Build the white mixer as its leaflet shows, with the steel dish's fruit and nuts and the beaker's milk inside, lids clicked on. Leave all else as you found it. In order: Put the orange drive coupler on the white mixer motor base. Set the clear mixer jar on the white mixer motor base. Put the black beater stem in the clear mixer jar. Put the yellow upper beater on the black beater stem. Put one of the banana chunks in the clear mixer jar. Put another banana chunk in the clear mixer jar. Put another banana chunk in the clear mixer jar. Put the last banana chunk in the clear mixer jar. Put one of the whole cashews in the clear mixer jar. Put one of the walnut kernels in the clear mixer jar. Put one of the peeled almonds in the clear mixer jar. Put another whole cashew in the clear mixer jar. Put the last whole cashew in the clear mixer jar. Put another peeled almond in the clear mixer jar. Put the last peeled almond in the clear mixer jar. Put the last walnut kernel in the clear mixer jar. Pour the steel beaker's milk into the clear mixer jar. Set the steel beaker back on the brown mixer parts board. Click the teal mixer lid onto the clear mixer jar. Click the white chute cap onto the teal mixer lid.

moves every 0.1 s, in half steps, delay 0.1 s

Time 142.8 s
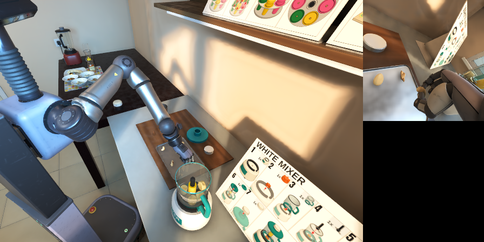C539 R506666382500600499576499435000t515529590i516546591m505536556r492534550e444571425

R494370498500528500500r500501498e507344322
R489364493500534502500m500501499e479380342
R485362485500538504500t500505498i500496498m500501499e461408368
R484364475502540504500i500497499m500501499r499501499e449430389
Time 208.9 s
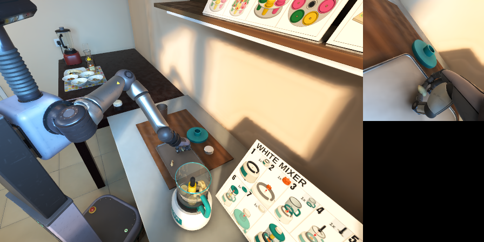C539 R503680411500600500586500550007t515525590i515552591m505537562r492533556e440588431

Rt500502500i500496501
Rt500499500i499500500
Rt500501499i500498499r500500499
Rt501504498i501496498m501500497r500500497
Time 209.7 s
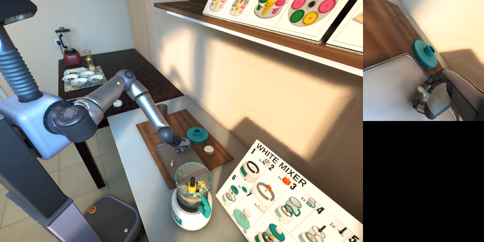C539 R503679411500600500586500551004t515526590i515549591m506537558r492534552e440587431

R505442488500512498500t500503499i500497499m500500497r500500498
R512422475500522500500t500501499i500498499m500500498r500501498
R519406465500530500500m500500499e496412478
R524396456500538500500m500500501
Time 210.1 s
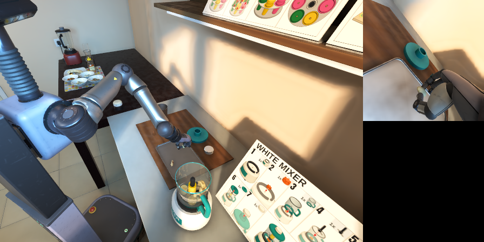C539 R504670409500600500590500544005t514526590i515549591m506537556r492534550e439581431

R528392448500544500500r500501500
R528392446500548500500
R530394448500550500500
R528398448500550500500
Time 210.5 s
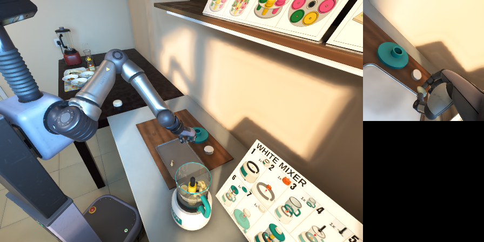C539 R510651400500600501599500517005t514526590i515549591m506537557r492535550e438560423

R526404450500550502500
R526408450500550500500e493404415
R526410452500548498500e482442450
R524412450498548498500
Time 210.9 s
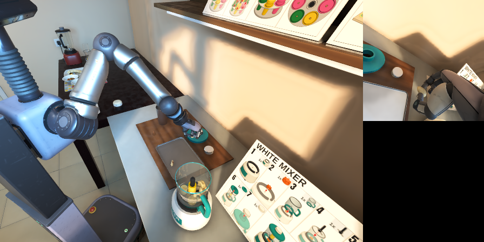C539 R514635391500600501599501488005t514526590i515549591m506537557r492535550e436545411

R520416447498550500500
R516420447498552500500
R513422445498552500500
R511424441500552500500
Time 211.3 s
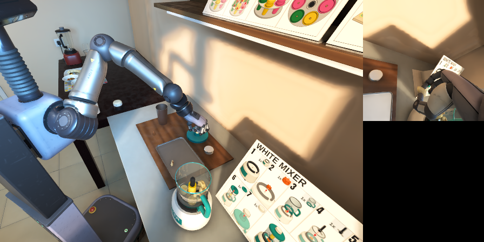C539 R518624384500600501593500465005t514526590i515549591m506537557r492535550e433549417

R507426436500550500500
R505428434500550500500
R502430432500550500500
R498432430498550500500e536528503
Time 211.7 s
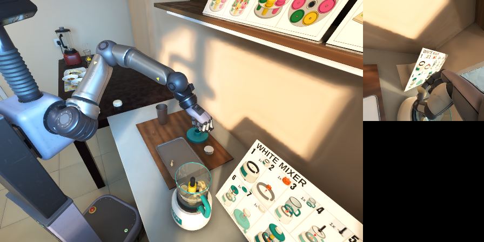C539 R519611373500600501580500439005t514526590i515549591m506537557r492535550e434556421

R496434427498550500500
R492438423498550500500
R491440419500550500500
R485446412500550500500
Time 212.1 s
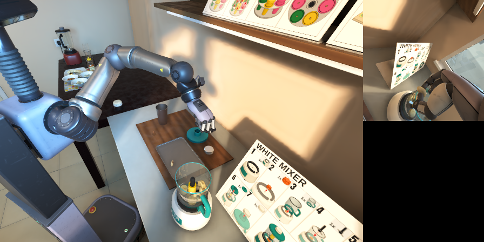C539 R519600359500600500556500417005t514526590i515549591m506537557r492535550e442559420

R484454404500550500500
R482476402500548500500e561510467
R484502406500546500500
R486540421500546500500
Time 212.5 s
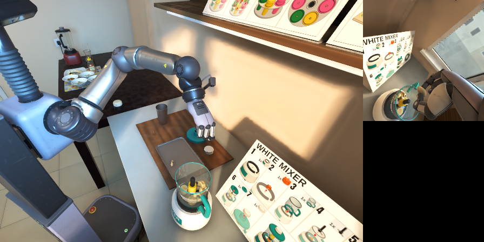C539 R517594345500600501534500406005t514526590i515549591m506537557r492535550e449559416

R489574437500546500500
R491604457500546500500
R494624473500544500500
R495630488498536500500e538580503
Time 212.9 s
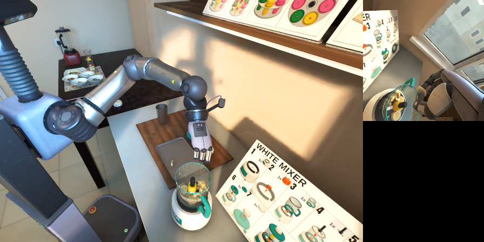C539 R515610335500600501505501400005t514526590i515549591m506537557r492535550e460569412

R496628496498524500500e528574506
R496612500e520558504
R496588500500504500500e512540503
R496560500e508526501
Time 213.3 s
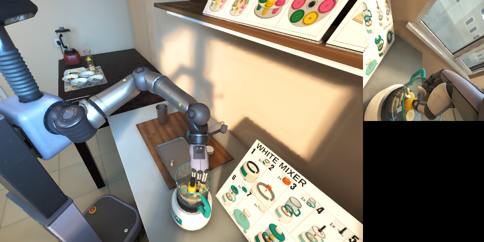C539 R515628334500600500495500400005t514526590i515549591m506537557r492535550e464578413

R496532500
R498514500
hold
hold
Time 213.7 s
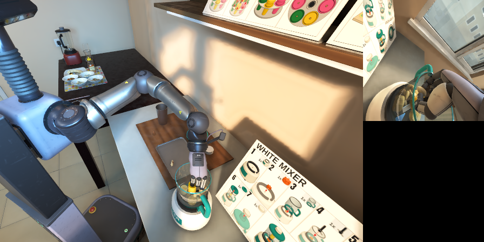C539 R515634334500600500494500400005t514526590i515549591m506537557r492535550e464581413

hold
hold
Rt500501500r500500501
R498492502i500499500r500500501
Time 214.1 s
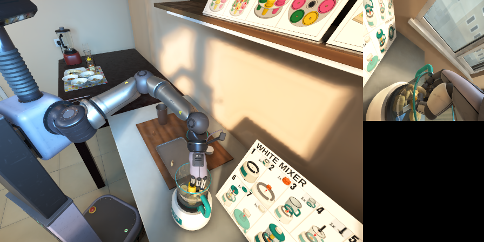C539 R515634334500600500495500400005t514526590i515549591m506537557r492535550e465581413

R498472500t500499500i500501500r500500499
R498448502t500498500i500502500r500500499
R494428502500502500500t500496500i500504500
R487420507500504500500t499495500i499504500
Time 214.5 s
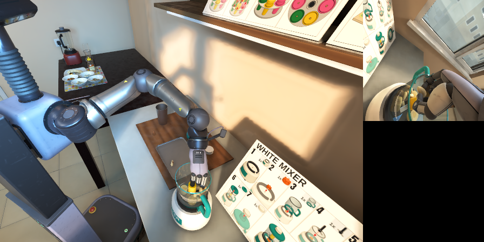C539 R515627334500600500494500400008t514524590i515552592m506537557r492535550e464578413

R466432521500514500500t500496500i499507500m500500503r500499503
R445450540500524500500m500500504r500499504e465500533
R423474556500536500500m500500504r500499504e454520548
R412492567500542500500r500500503e445532556
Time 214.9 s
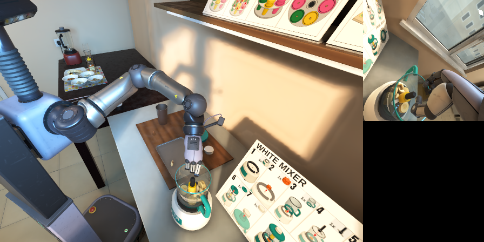C539 R508618339501600500483500401015t514520590i514558592m506537560r492534553e458577418

R412510571500548500500m500500502r500500502
R418522572500550502500
R430534573500552502500
R444544572502552502500
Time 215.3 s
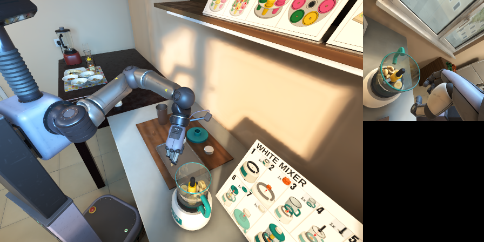C539 R496620350501600500460500408015t514520590i514559592m506537562r492534555e451581425

R456552571502552502500
R466556569502550502500
R476560568500550502500e485544513
R483564567500550500500e489544509
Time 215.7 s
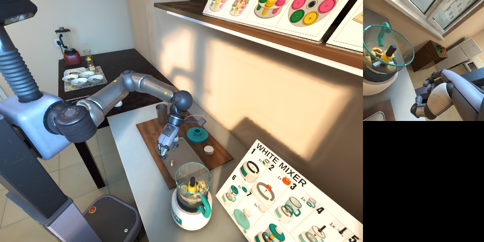C539 R489629362500600500436500424015t514520590i514559592m506537562r492534555e446588429

R489568565500552500500
R493570566502550500500e502520500
R497572566502550500500e510498495
R501574566502550500500e513478493
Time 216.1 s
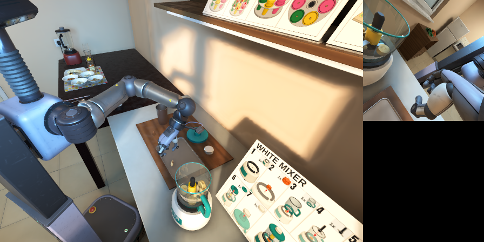C539 R488642374500600500414500448015t514520590i514559592m506537562r492534555e445594430

R500580568502550500500e521472488
R502584568500550500500e521484488
R502586568500548500500e523508488
R501584562500542500500e521526490
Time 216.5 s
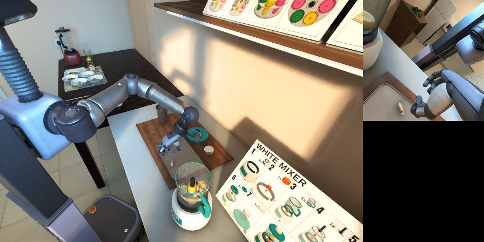C539 R488656385500600499403500474015t514520590i514559592m506537562r492534555e448592428

R500580552502534500500e515532493
R499572538502524498500
R498556524502514498500
R499542512
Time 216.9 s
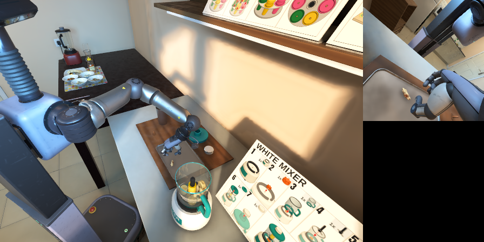C539 R489668393500600500400500490015t514520590i514559592m506537562r492534555e450597427

R498524504
R498512500
R498504498
hold
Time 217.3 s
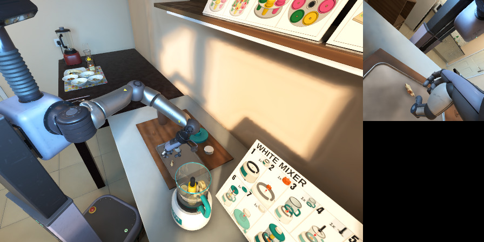C539 R489672393500600500400500491015t514520590i514559592m506537562r492534555e451598427

R498500500
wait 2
R499508492498502500500
R501518484
R502530480
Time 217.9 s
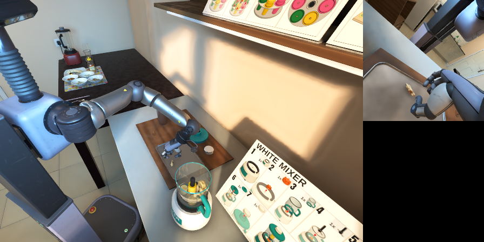C539 R489673393500600500400500492015t514520590i514559592m506537562r492534555e452599426

R501536482e513530489
R499536490
R498530494500502500500
R498518498
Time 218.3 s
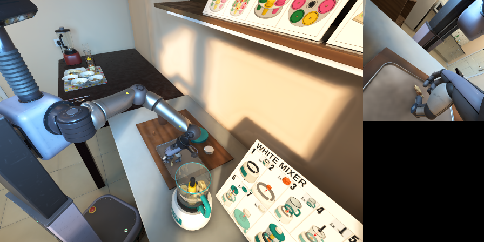C539 R489679390500600500400500492015t514520590i514559592m506537562r492534555e453603425

hold
hold
hold
R500502500500498500500t500505501i500496501
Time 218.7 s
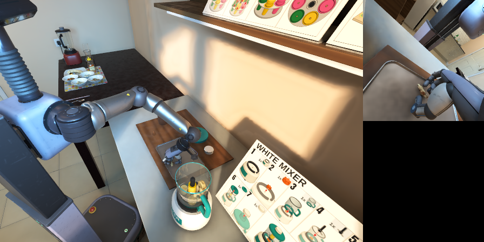C539 R489680390500600499400500493015t514520590i514558591m506537562r492534555e454604424

R500502500500496500500
Rt500504500i500496501
R498502500500496500500i500496501
R498502502500496500500t500502500i500496501
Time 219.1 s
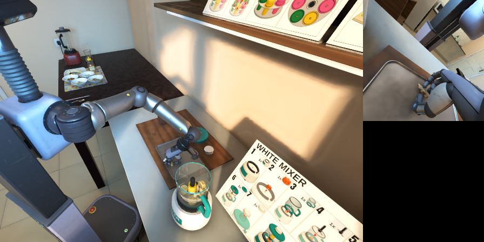C539 R489680390500600499400499491008t514524590i515554591m506537562r492534555e454604424

R498502502500494500500i500496501
Rt500503500i500496500
Rt500503500i500496500
Rt500503500i500496501
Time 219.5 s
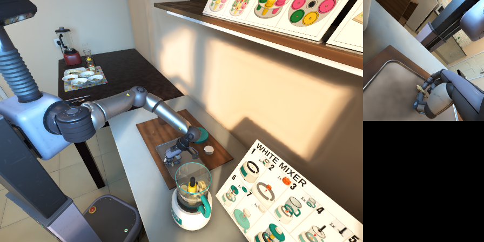C539 R489680390500600499401499489004t514527590i515549591m506537562r492534555e453604424

R498502500t501500500i500499500
Rt501502499i501498499m500500498r500500499
Rm500500497r500500497
R498496500t500504499i500496499
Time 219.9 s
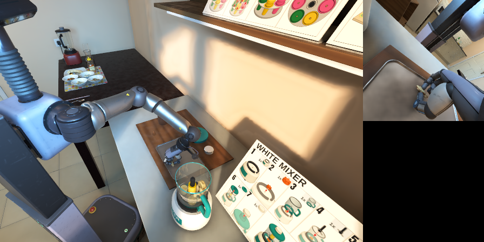C539 R489680390500600499401499489003t515527590i516548591m506537561r492534555e453604424

R498482500m500500497
R498464498502502500500r500500498
R496444496502508500500t501504499i501496499m500500497r500500498e496470506
R495426490500514498500r500500498e496464506
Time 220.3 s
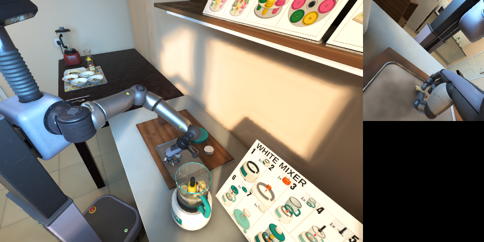C539 R489676389499600500401499490002t514528590i515547591m506537557r492534551e453601425

R493410481500520498500m500500497r500500498
R492396469500524500500t501505498r500501498e509422493
R490386455500530500500e520412482
R487384441500536502500e525400470
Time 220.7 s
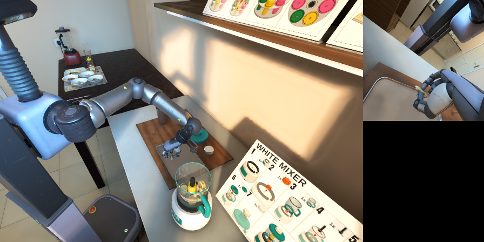C539 R488660385500600500400500503002t515528591i516547592m506537555r492535549e454590424

R482386430500540502500e525404462
R480390424500542502500e526412456
R481394418500544500500e526416446
R483396414500544500500e529418436
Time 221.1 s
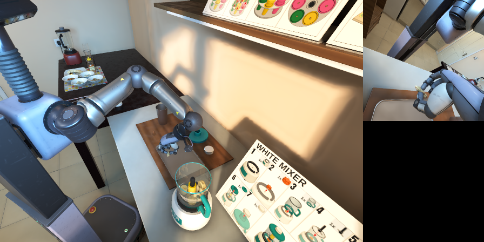C539 R486643375500600500403500523002t515528591i516547592m506537554r492535549e457578420

R485400409500544500500e532428430
R494406403500544502500
R506412400498544502500e539448411
R524424398498542502500e543452395
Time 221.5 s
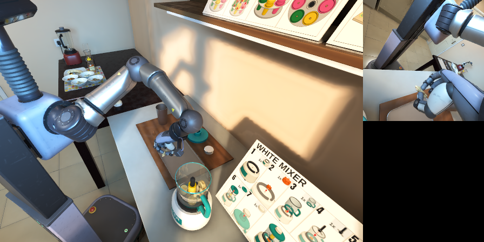C539 R485627360500600500412500547002t515528590i516547592m506537554r492535549e462566409

R545438397498540500500
R562458399500538500500
R578480404500534500500
R577504418500528500500
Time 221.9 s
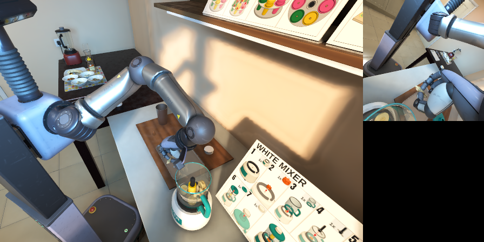C539 R494617341499600500427500568002t515528590i516547592m506537554r492535549e472561386

R565524437500520500500
R545546460500514498500
R526566480
R511574493
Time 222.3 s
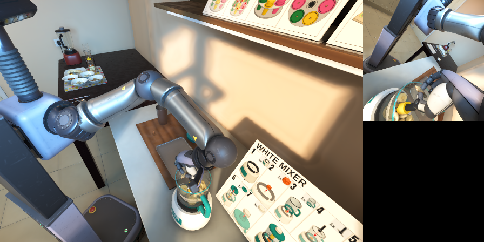C539 R503623332499600500434499575002t515528590i516547592m506537554r492535549e477566373

R502568500
R498550502
R498530502
hold
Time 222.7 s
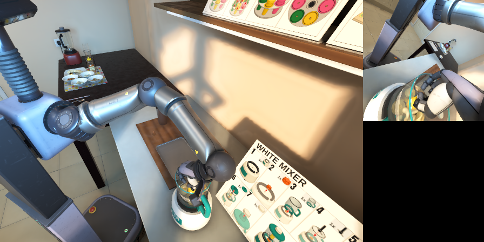C539 R504632332500600500434500575002t515528590i516547592m506537554r492535549e479569372

hold
hold
hold
hold
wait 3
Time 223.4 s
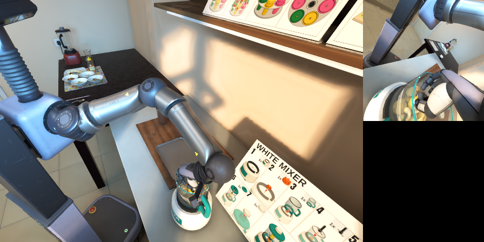C539 R504633332500600500434500575002t515528590i516547592m506537554r492535549e479570372

R498498502t500502500i500498499
R498494502t500501500i500499500
R498476502t500498500i500502500
R498454502498498500500t500497500i500503500
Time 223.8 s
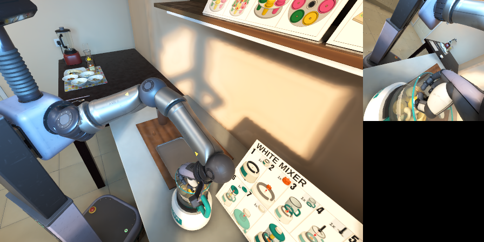C539 R504633332500600500434500575002t515528591i516547592m506537554r492535549e479569372

R498430504498496500500t500496500i500505500
R498418504498490498500t500492500i499510500m500500503r500499503
R498426506497478494500t500495500m500500505r500499504
R497442508497466490500i499506500m500499506r500499505
